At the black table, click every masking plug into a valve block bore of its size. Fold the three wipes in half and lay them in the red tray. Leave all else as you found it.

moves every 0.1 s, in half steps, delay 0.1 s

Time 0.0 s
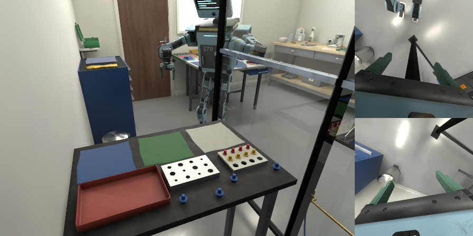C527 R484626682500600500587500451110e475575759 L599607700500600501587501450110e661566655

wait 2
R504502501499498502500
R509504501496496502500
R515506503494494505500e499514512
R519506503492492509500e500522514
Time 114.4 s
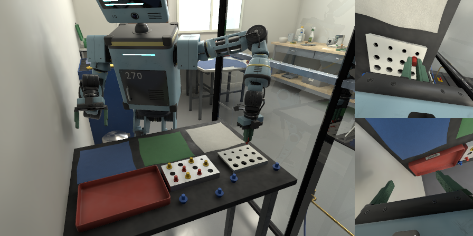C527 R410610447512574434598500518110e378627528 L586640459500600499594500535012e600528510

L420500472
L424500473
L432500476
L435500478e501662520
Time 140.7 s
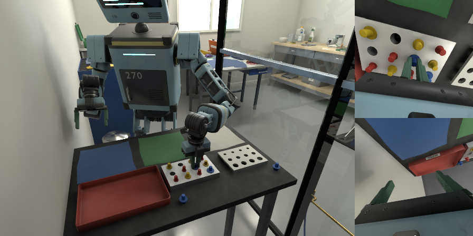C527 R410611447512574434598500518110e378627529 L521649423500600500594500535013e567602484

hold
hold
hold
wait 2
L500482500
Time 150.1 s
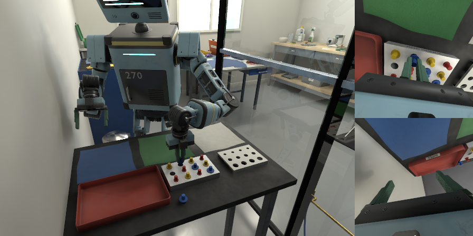C527 R410611447512574434598500518110e378627529 L505645429500600500594500534013e563600479

L500510500
L500510500
L500510500
L501508498
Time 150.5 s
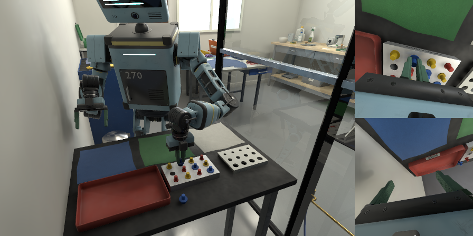C527 R410611447512574434598500518110e378627529 L505646429500600500594500535013e563600479

L501510498
L501512498
L501514498
L501514498
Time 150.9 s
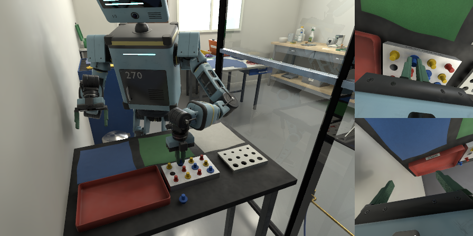C527 R410611447512574434598500518110e378627529 L505647429500600500594500535013e563600479

L501512498
L501514498
L501518498
L501520498
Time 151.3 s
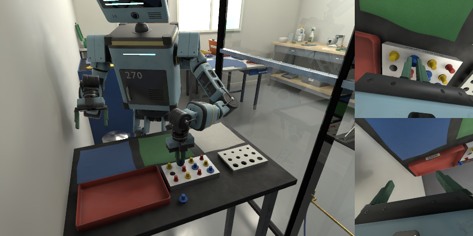C527 R410611447512574434598500518110e378627529 L505648429500600500594500535013e563601480

L501522498
L501524498
L501526498
L501528498
L500530500
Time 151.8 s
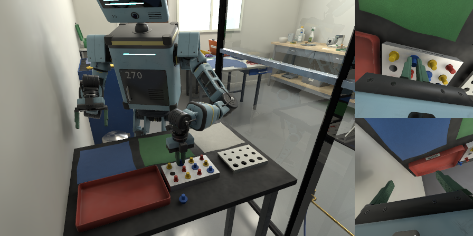C527 R410611448512574434598500518110e378627529 L505648429500600500594500535013e562601480

L500528500
L500528500
L500532500
L500534500
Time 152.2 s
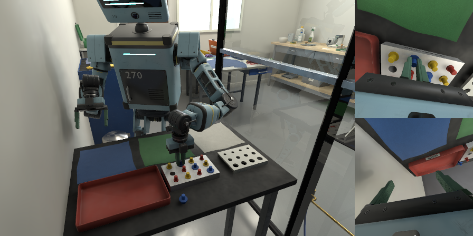C527 R410611448512574434598500518110e378627529 L505649429500600499594500535013e562601480

R501502496 L501502496500500500500
L501502498503500499500
hold
L499502497500500500500
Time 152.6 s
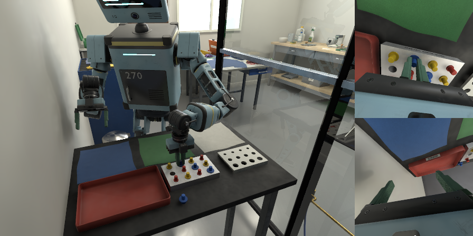C527 R410611447512575434598500518110e378627529 L505649429500600500594500535013e563602480

hold
hold
L500500500
L500496500
hold
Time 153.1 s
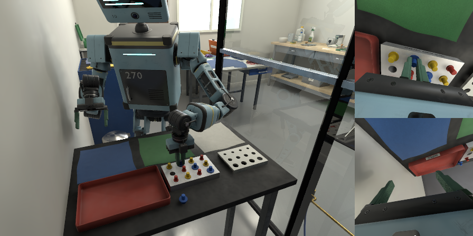C527 R410611447512574434598500518110e378627529 L505649429500600500594500535013e562601480

hold
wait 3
L500500500
hold
hold
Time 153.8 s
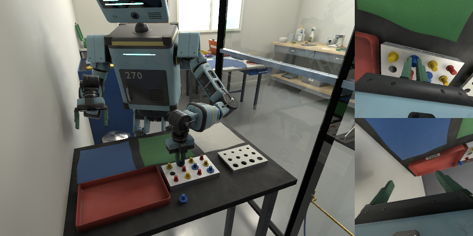C527 R410611447512574434598500518110e378627529 L505649429500600500594500535013e563601480

hold
hold
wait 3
L500500500500500500511
hold
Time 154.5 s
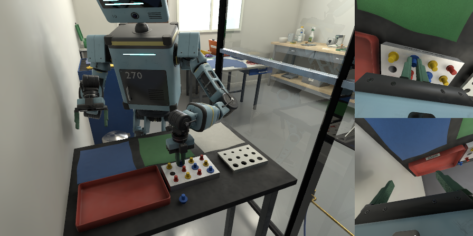C527 R410611447512574434598500518110e378627529 L505649429500600500594500535014e563601480

hold
hold
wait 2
L500480500
L500458493
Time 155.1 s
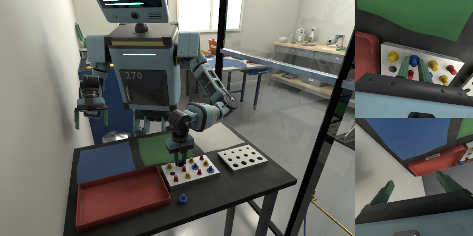C527 R410611447512574434598500518110e378627529 L505649429500600500594500535024e563601480

L502456472
L501470452501502498500
L501484431
L502494419500500500500
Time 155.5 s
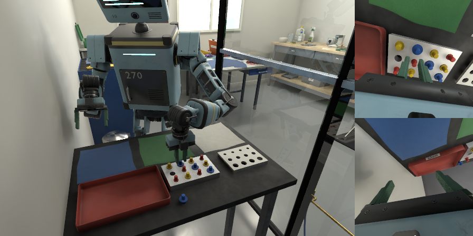C527 R410611447512574434598500518110e378627529 L506641421501600500594499534024e561598476

L502498415
L502500412
L502500412500500500500
L500502415
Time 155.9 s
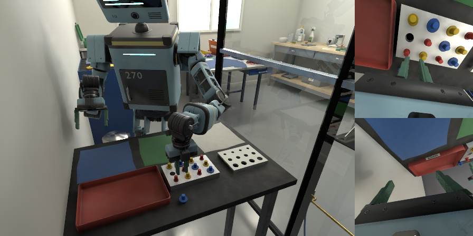C527 R410611447512574434598500518110e378627529 L507641402501600500594499535024e551594467

L501506421499500502500
L501512431
L500522450
L499530470
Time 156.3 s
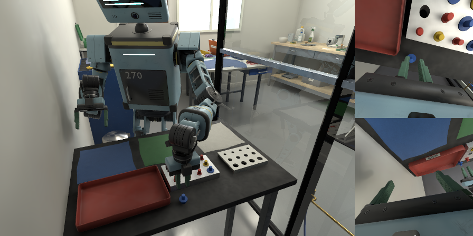C527 R410611447512574434598500518110e378627529 L507642386500600501594500535024e538586458

L502524487
L501508496
hold
hold
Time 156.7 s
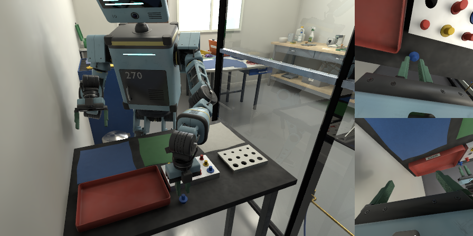C527 R410611447512574434598500518110e378627529 L507646384500600500594500534024e532584456

hold
L503508499
L504518498
L501524498
L501526498
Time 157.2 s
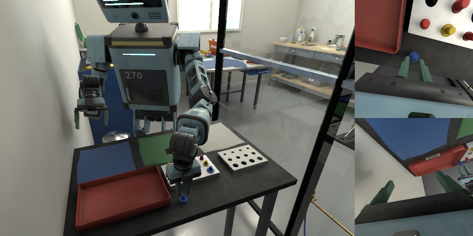C527 R410611447512574434598500518110e378627529 L508648383500600500594500535024e531584456

L500524500
L500522500
hold
hold
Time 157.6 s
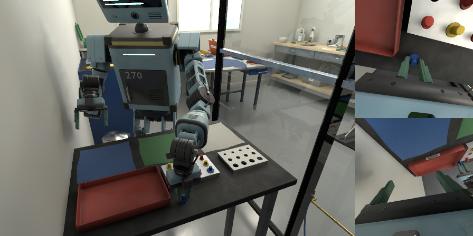C527 R410611447512574434598500518110e378627529 L508653383500600500594500535024e528585456

hold
L500500500500500500494
hold
L500500500500500500494
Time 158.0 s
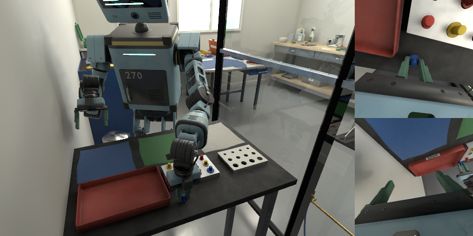C527 R410611447512574434598500518110e378627529 L508653383500600500594500535021e528585456

L500500500500500500494
L500500500500500500495
L500500500500500500496
hold
L500500500500500500496
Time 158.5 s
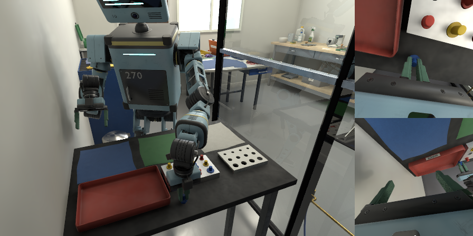C527 R410611447512574434598500518110e378627529 L508653383500600500594500535012e528585456

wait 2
L500478500499500502500
L500456500
L500438507
L494436520e541496504
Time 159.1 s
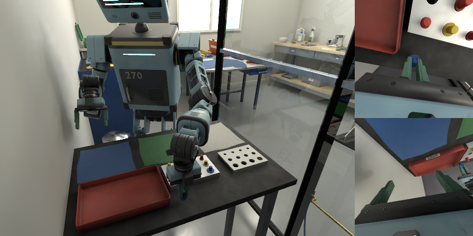C527 R410611447512574434598500518110e378627529 L508647383500600499594500535012e531585457

L485456548e554514517
L477482574
L472496587
L470498586
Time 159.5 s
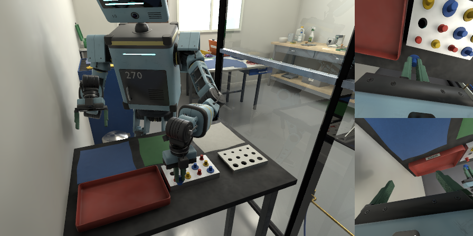C527 R410611447512574434598500518110e378627529 L504639395500600499594501535012e542588460

L471504582501500498500
L474510574
L481524553
L491536528
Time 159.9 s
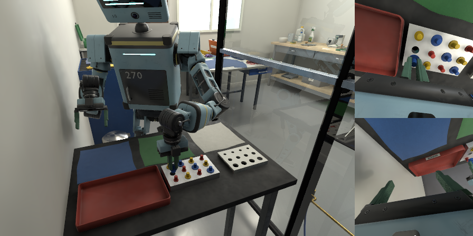C527 R410611447512574434598500518110e378627529 L497640412500600499594500534012e549596468

L495526511
L498510503
hold
hold
hold
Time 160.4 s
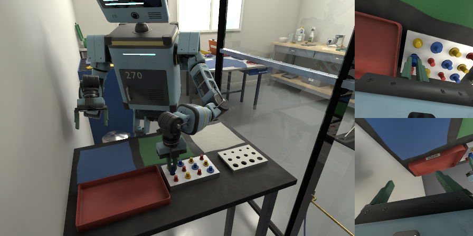C527 R410611447512574434598500518110e378627529 L497645414500600500594500535012e549599470

hold
L500504500
L501508498
L500510500
L500510500
L500508500
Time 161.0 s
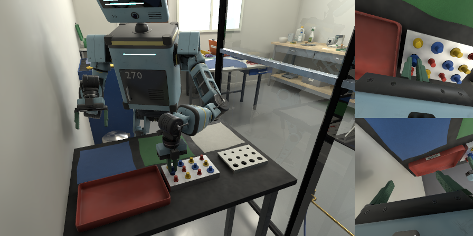C527 R410611447512574434598500518110e378627529 L497646414500600500594500535012e549599470

L500508500
L498508499
L498510499
L498510499
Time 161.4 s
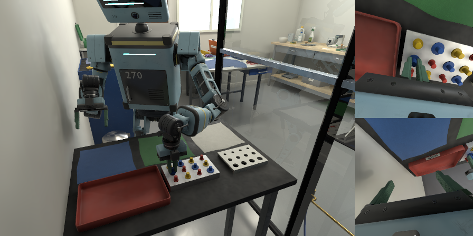C527 R410611447512574434598500518110e378627529 L497647414500600500594500535012e549599470

L498512499
L498512499
L498512499
L498516499
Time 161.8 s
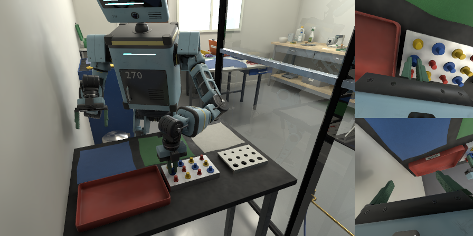C527 R410611447512574434598500518110e378627529 L497648414500600500594500534012e549600471

L498518499
L498518499
L498522499
L498522499
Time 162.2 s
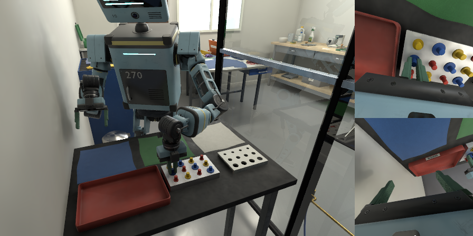C527 R410611448512574434598500518110e378627530 L497649414500600500594500534012e549600471

L498520499
L498522499
L498526499
L498528499
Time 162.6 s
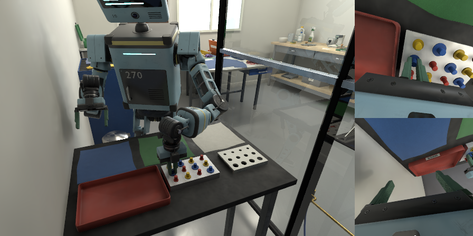C527 R410611448512574434598500518110e378627530 L497649414500600500594500534012e549600471

L498532499
L498534499
L498538499
R499502494 L499502497
hold
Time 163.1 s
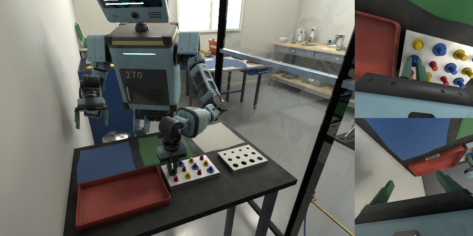C527 R410611448512574434598500518110e378627530 L497649414500600499594500534012e548600471

hold
hold
hold
R501502498
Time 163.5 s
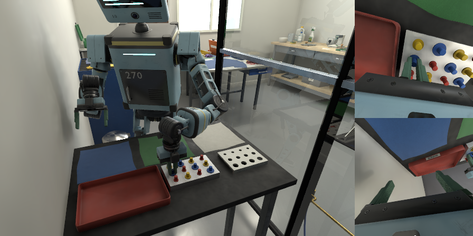C527 R410611447512574434598500518110e378627529 L497649414500600500594500534012e549600471

L498502499
L498500499
L498498499
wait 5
L500500500500500500500
hold
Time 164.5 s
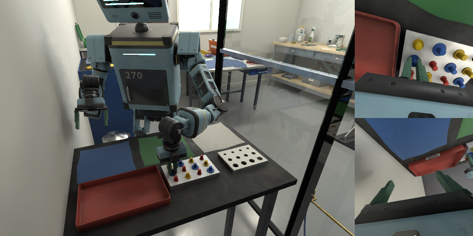C527 R410611447512574434598500518110e378627529 L497649414500600500594500534012e549600471

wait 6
L500500500500500500512
hold
hold
hold
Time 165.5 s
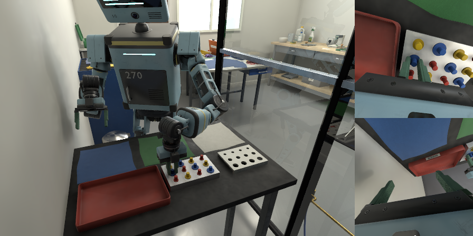C527 R410611447512574434598500518110e378627530 L497649414500600500594500534024e549600471

hold
hold
L499472504
L498444511500498500520
L496442527
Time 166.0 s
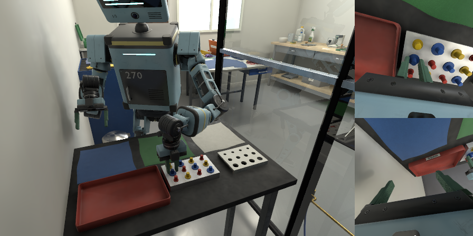C527 R410611447512574434598500518110e378627530 L497645415500600500594500535024e549600471

L495460543e524492504
L496480534e519492503
hold
L499500502
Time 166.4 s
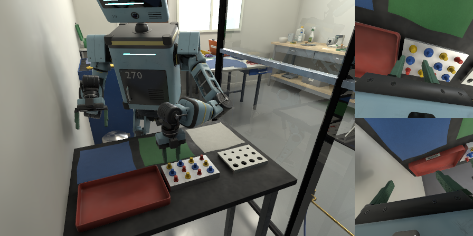C527 R410611447512574434598500518110e378627530 L496638421500600500594500535044e553598471

hold
hold
hold
B497500504
B488500515
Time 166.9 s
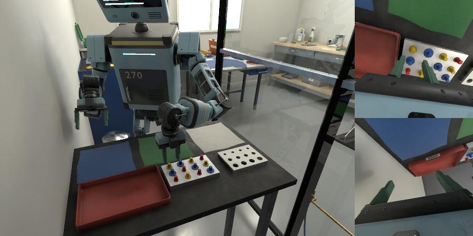C527 R410611447512574434598500518110e378627530 L496638421500600500594500535044e553598471

B475499530
B463498546
B453497558
B446496566
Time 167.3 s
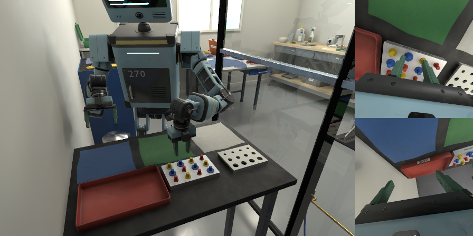C527 R422611454519575436596500528110e381627532 L510638437500600500589500545044e560598488

B443495570
B444495570
B448496565
B455497557
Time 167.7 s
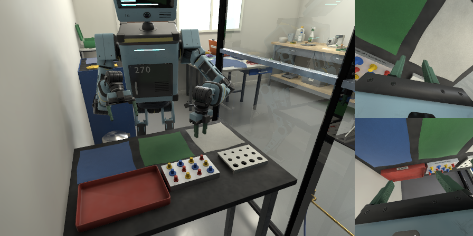C527 R444611473531574441588500547110e387627540 L534638474500600500578500562044e572598533

B464498545
B476499530
B489499514
hold
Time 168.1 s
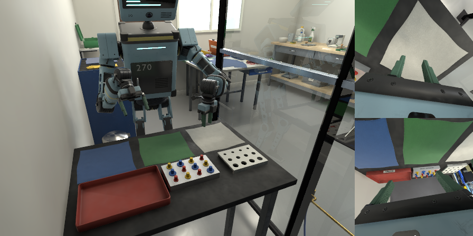C527 R455611486538574445582501558110e391627546 L543637498500600500570501571044e574598565

hold
hold
hold
hold
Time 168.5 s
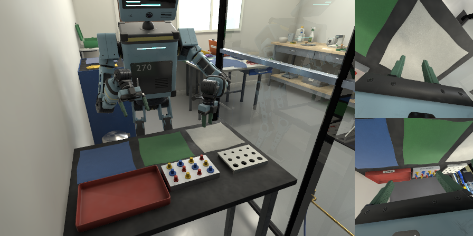C527 R455611484538574445582500558110e391627546 L543638497500600500570500571044e574598566

hold
hold
Re492496494
Re472488481
